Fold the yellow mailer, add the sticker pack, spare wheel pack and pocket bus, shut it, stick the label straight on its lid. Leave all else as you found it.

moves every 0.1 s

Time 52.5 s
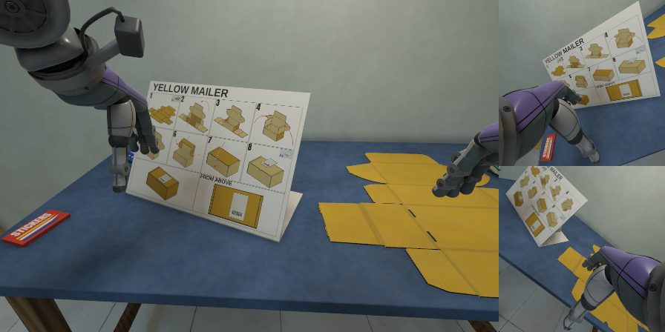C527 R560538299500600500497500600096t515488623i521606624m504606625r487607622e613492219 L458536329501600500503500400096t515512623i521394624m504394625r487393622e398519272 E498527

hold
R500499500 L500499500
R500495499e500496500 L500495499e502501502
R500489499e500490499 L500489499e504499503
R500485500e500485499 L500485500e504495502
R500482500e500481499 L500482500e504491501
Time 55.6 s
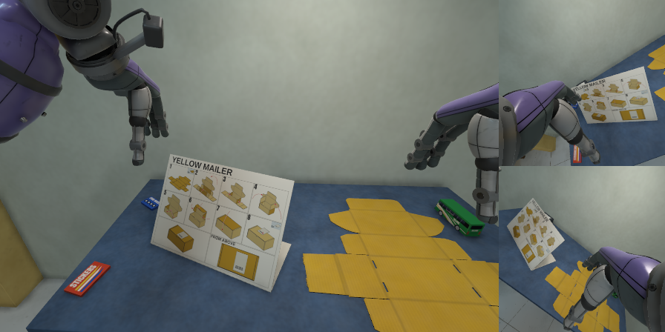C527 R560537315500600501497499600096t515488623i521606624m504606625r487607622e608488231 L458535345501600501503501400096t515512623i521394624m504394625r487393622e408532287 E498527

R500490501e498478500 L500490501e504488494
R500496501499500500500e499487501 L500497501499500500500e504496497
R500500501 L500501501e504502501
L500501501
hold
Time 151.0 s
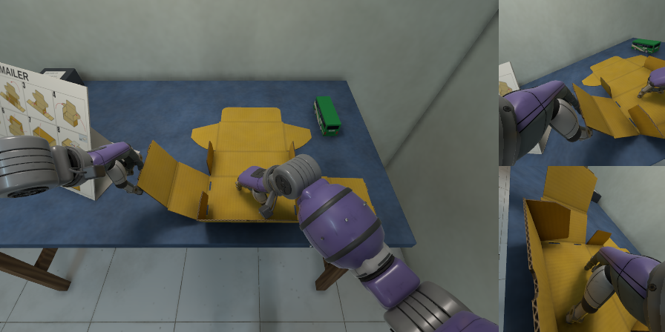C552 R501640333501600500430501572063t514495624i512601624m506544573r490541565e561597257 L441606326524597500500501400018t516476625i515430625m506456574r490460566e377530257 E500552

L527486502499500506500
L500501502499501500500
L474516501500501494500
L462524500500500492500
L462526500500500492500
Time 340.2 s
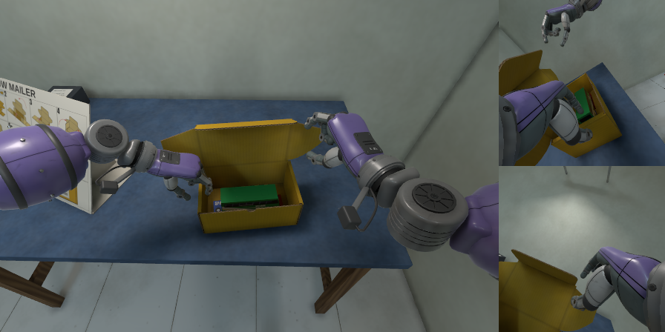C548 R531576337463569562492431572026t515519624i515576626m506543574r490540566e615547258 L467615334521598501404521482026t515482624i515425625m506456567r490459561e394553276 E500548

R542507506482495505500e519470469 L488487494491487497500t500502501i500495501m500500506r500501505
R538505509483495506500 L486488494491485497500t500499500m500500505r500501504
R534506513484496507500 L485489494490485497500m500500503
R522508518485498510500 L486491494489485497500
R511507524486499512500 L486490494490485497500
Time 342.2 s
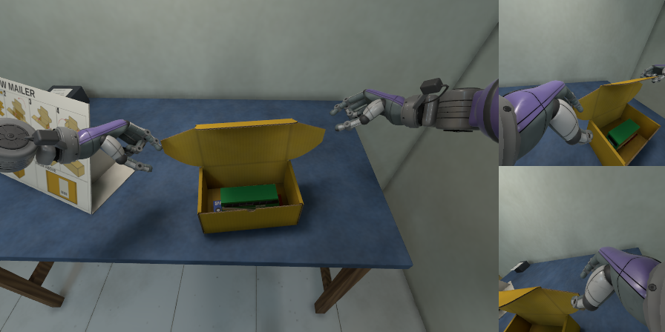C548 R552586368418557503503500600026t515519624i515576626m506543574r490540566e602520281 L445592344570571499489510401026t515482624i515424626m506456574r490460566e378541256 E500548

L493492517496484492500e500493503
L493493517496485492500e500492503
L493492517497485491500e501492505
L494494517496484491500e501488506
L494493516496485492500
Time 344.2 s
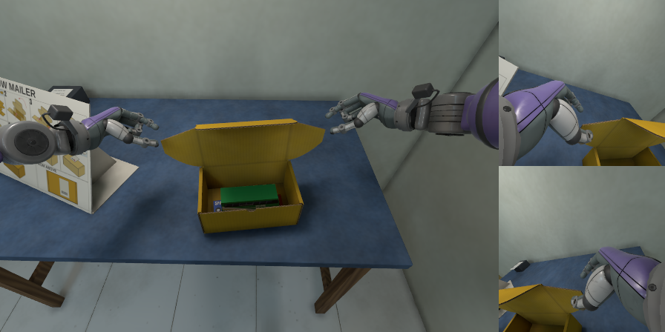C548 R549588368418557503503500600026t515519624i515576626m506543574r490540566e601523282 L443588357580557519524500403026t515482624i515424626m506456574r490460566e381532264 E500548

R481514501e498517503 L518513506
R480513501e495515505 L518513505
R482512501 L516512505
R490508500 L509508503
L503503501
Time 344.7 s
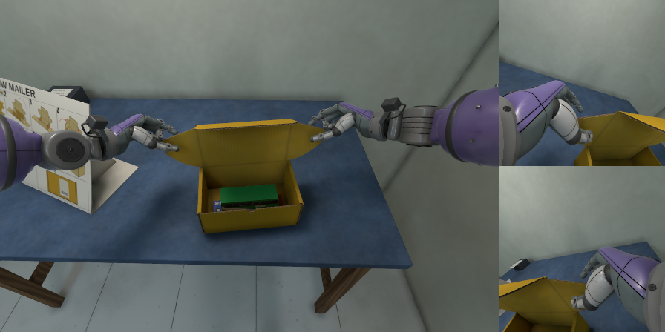C548 R539595368418557504504500600026t515519624i515576626m506543573r490540566e600530283 L453595360580557520524500403026t515482624i515424626m506456573r490460566e388528275 E500548

L501501499500501500500m500500501
hold
Lm500500502
Rt500503500i500497500 Lt500498500i500503500
R499501500t500505500i500495500 Lt500495500i500506500m500500501
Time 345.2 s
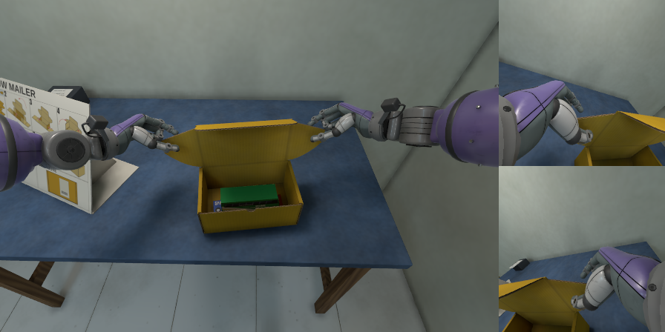C548 R539595368418557504504500600023t515520624i515574626m506543573r490540566e600530284 L453595360580557519523500403024t515481624i515426626m506457574r490460566e388529275 E500548

Ri500495500
Rt500504500i500494500 Lt500496500i500506500
Rt500503500i500494500 Lt500496500i500506500
Rt500503500i500494500 Lt500496500i500506500
Rt500504500i500494500 Lt500496500i500506500
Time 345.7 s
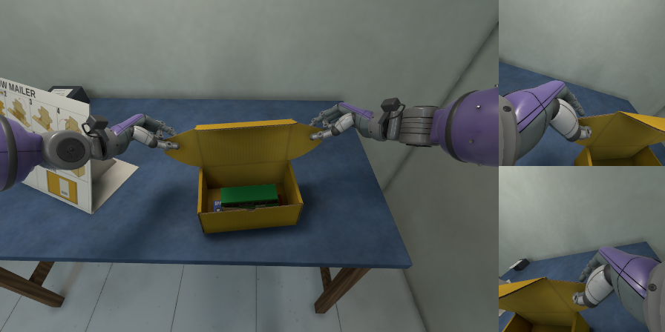C548 R539595368418557504504500600013t515526624i515565626m506543573r490540566e600530284 L453595360580557519523500403013t515474624i515435626m506457573r490460566e388529275 E500548

Rt500504500i500494500 Lt500496500i500506500
Rt500504500i500494500 Lt500496500i501506500
Rt500504500i501494500 Lt500495500i501507500
Rt500504500i501494500 Lt500495500i501506500
Rt500504500i501494500 Lt500495500i501507500
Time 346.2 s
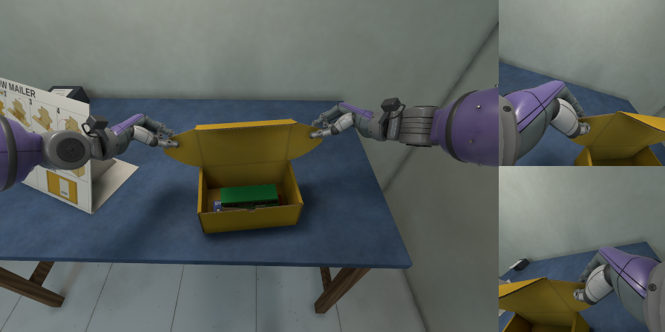C548 R539595368418557504504500600002t515532624i516556626m506543573r490540566e600530284 L453595360580557519523500403001t515467625i517445626m506457573r490460566e388529275 E500548

Rt500504500i501494499 Lt499495500i500505499
Rt500504500 Lt500499499i500502499
Rt500505500 Lt500491497i501508497m500500499r500500499
Rt500501500 Lt502481493i503517492m500500497r500500497
Rt501512496i502488496m500500499r500500499 Lt503471487i505526485m500500497
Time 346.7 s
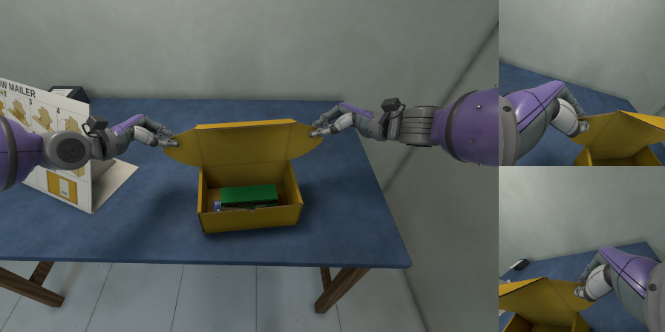C548 R539595368418557504504500600000t515536625i517551625m506543573r490540566e600530284 L453595360580557519523500403000t515464624i518451624m506456572r490460564e388529275 E500548

Rt502523490i504477489m500500497r500500497 Lt503470486i505526484m500500497r500500497
Rt504530485i506471483m500500497 Lt502478491i503520490m500500497r500500497
R499501500i505472483m500500497r500500497 Lt501486495i502513494m500500497
Rt503523490i505477488m500500497r500500497 Lt502488496i502511495m500500497r500500497
Rt503519493i504481491m500500497 L500501501499500500500m500500497
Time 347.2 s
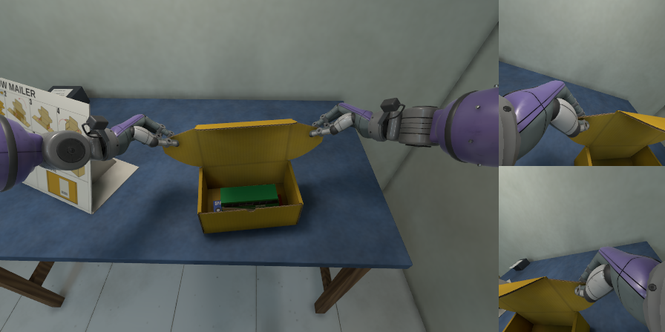C548 R539596368418557503504500600000t515538624i517550625m506544568r490540561e600530284 L453595360580557519523500403000t516463624i518451625m506456567r490460559e388529275 E500548

Rt503522491i505478489m500500497r500500497 L499500502494499499500i502512495m500500497r500499497
Rt503525489i505474487m500500497 L500500502489499497500
Rt504528487i506471484m500500497r500501497 L500500503486500496500t501488496m500499498
Rt504530486i506470483 L499500502486500497500t502486495i501514494r500499499
Rm500501498 L499500501491500498500
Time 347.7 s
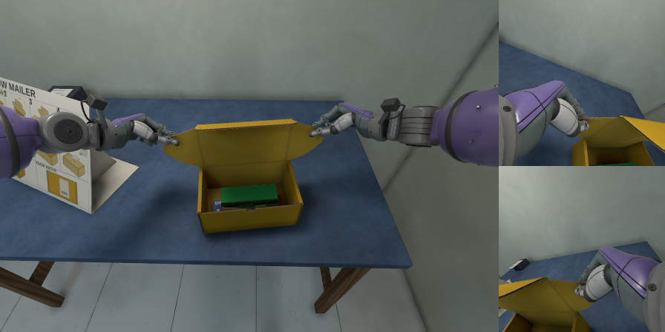C548 R539595368418557503504500600000t515538624i517549625m506544564r490541557e600530284 L453596360582556508523479405000t515464624i518451625m506455563r490459557e388532274 E500548

Rr500501499 Lt502487496i501511495m500499499r500499499
Lr500499499
Lt504487496
Rr500501499 L500500500
Le498506497
Le497513495
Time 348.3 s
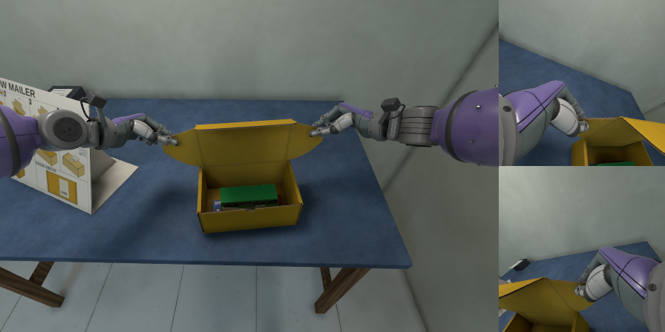C548 R539595368418557503504500600000t515538624i517549625m506545563r490543556e600530283 L453595360583556507523477405000t514464624i517452624m506454563r490457555e387533273 E500548

Le497515493
L500500500e498516493
Le499517493
Rt504527488i505473485 Le499518493
Rt504530486i506470483 Le500518494
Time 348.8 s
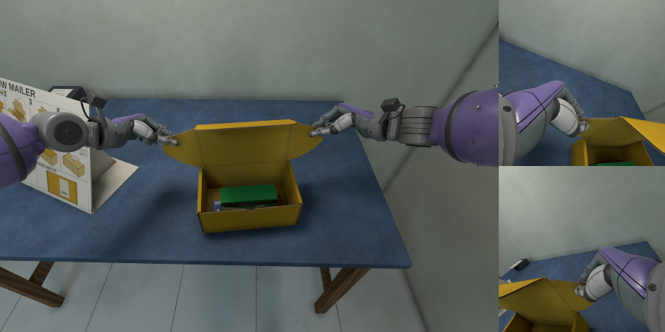C548 R539595368418557503504500600000t515538624i517549625m506545563r490543555e600530284 L453595360583556507523477405000t514464624i517452624m506454563r490457555e386542270 E500548

Le501519493
L501501500e502520493
Le502519493
Le503520494
Lt505483494i503514494e505521494
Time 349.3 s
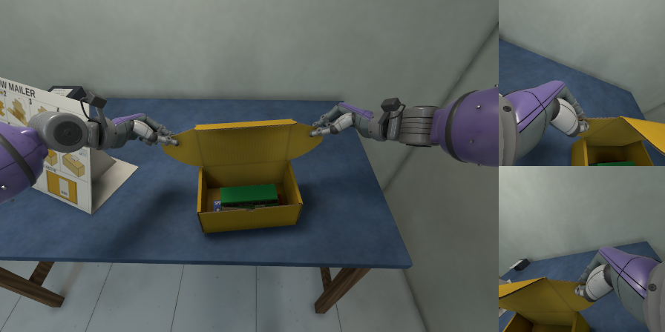C548 R539595368418557503504500600000t515538624i517549625m506545563r490543555e600530284 L453595360582556507523478405000t515464624i517452624m506454563r490457555e387553267 E500548

Lt504485495i502512495e506522494
Lt505482493i503515493e508523494
Lt504485495i502512495e509523494
L501501500500500499500t505482493i503515493e511523495
Lt505479492i504518491e513524495
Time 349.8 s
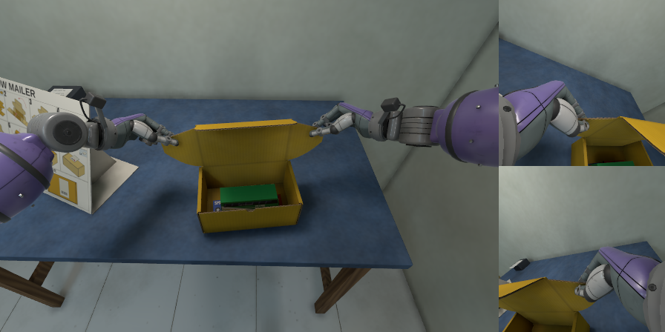C548 R539595368418557503504500600000t515538624i517549625m506545563r490543555e600530284 L453595360583556507523478405000t515464624i517452625m506454563r490457555e392565263 E500548

Lt506476490i505521489e516525496
R499501498500503500500 L501501498500497500500t506471487i505525486e512522493
R499501494500509500500 L502501493499491501500t507470485i506526484e503513487
R497501490500513499500 L503501489499486501500
R496501487500515499500 L504501487500485501500
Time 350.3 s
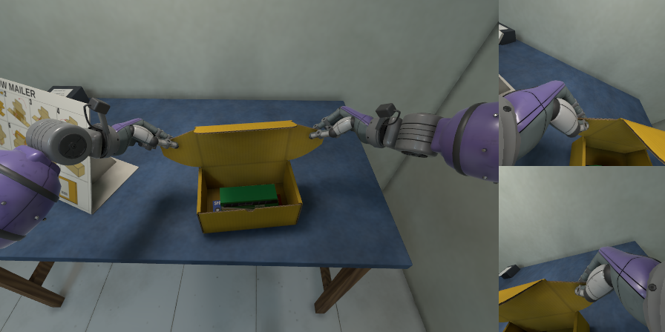C548 R539596366419558513516500599000t514538624i517549625m506545563r490543555e605534278 L453595358581557517535477409000t514463623i517452624m506454563r490457555e395575258 E500548

R495501487499515499500 L506500488500485500500t507471486
R495501487499515499500 L509500489499485500500
R493500488500515500500 L511500489501485501500
R491500488501516500500t506529486 L513500489503485502500
R489499488501515500500 L515499489504486503500
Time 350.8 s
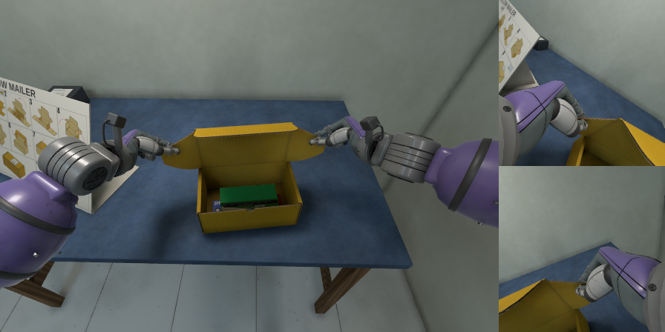C548 R538596360429560537547500588000t514539624i517550625m506545563r490543555e610551266 L455595352569558542562481424000t513462623i517451624m506454563r490457555e399582250 E500548

R487499489500512500500 L516499491505488504500t509473487
R487499491500510500500 L517500492505490505500
R487499491500509500500 L517500493505491506500
R487500491500509500500 L516500494504491506500
R487500493500509500500 L516500495504492506500
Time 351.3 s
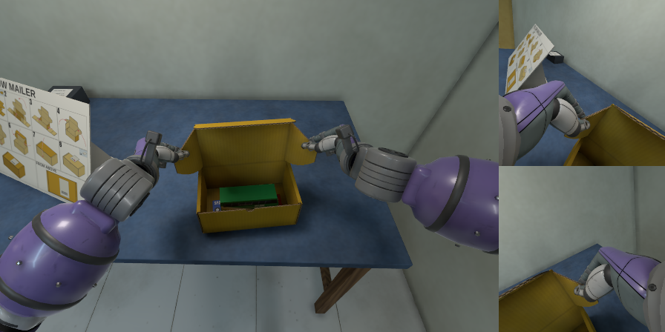C548 R534595355438560551563500577000t516538624i517549625m506545563r490543555e606558266 L460595348552560560578495438000t517463624i517451624m506454563r490457555e411592248 E500548

R487499494500509500500e489510509 L517500495503492505500e522512504
R486500494500509500500e487509511 L517500496502492503500
R486500495500509500500 L517500498501492502500
R485499495499509500500 L517499499500492501500t503471486
R484500496499509500500 L518500500500492500500
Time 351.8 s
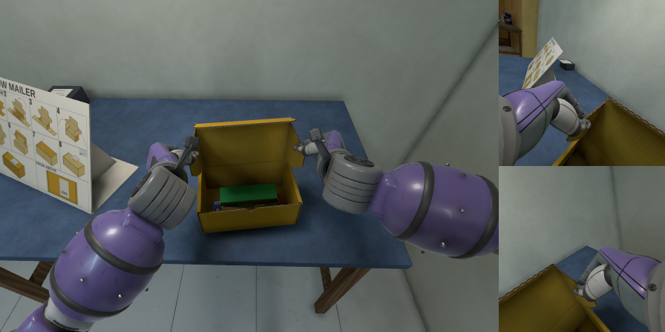C548 R529595353450561561577499564000t518537624i517550625m506545563r490543555e599564271 L466595347537561570588501453000t519463624i517450625m506454563r490457555e424598250 E500548

R484500498499508501500 L519500501500492499500t502472487
R483500498499507501500 L519500501499494499500
R483500499500504501500 L519500503499497500500
R485500500500501501500t500529486i507468481 L516500504500499500500t499473487i506530483
R489500500
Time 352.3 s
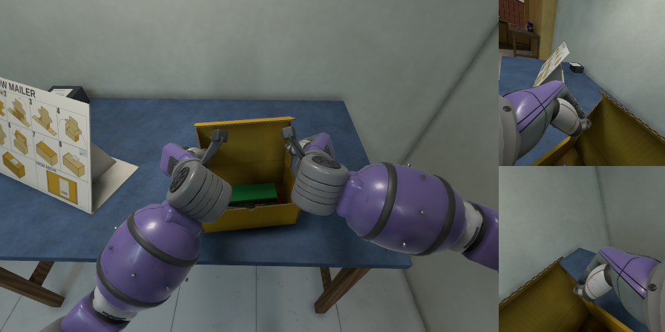C548 R524595353459562567584499553000t519538624i516552626m506545563r490543555e590569276 L470595348526562574594501466000t521463623i517448625m506454563r490457555e436600254 E500548

L510501501
Rt498528487 Lt497474488i507531482
hold
hold
R493504493t497528486 L510504494t496474488
R493508487 L510508487e494503489
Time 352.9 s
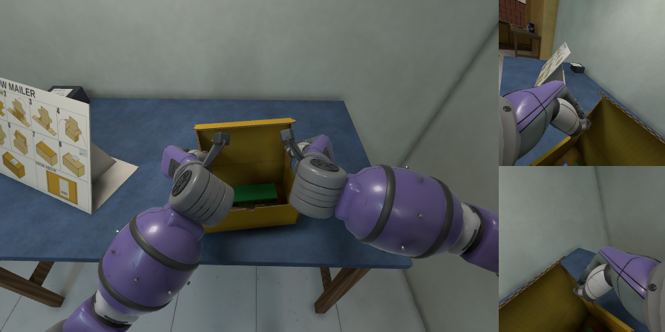C548 R524596351459562567585499553000t519538624i516552626m506545563r490543555e590570275 L471595345526562574594501466000t520463623i517448625m506454563r490457555e437600253 E500548

R494511484 L510511485e493503487
R494512485 L510513486t496473488i507532481e494503486
R494514486 L510515487e495503486
R495515487 L509516488e495503487
R496516488 L508516489
